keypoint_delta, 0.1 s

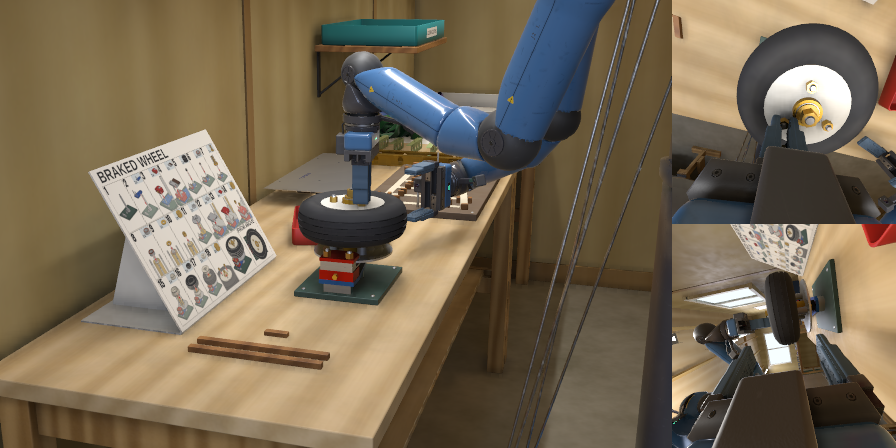R 157 426 1704, -59 0 -80, 0 100 0, 88. L 45 378 1504, 0 100 0, 20 0 98, 12. Camera 556, 0 28 96, 100 1 0

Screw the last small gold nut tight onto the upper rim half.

R500500500 L501499500506501485494501516
